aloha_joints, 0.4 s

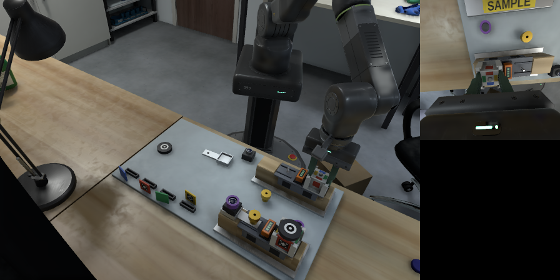R joints -23 54 71 0 55 45, 625 166 856, 0 0 -100, -38 -92 0, 36. Torso joints 452. Base. Camera 1187 1 1425, -74 -15 -66, -22 98 2
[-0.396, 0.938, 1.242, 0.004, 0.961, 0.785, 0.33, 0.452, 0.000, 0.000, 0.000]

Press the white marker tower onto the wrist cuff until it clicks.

[-0.398, 0.938, 1.238, -0.006, 0.970, 0.792, 0.43, 0.453, 0.000, 0.000, 0.000]
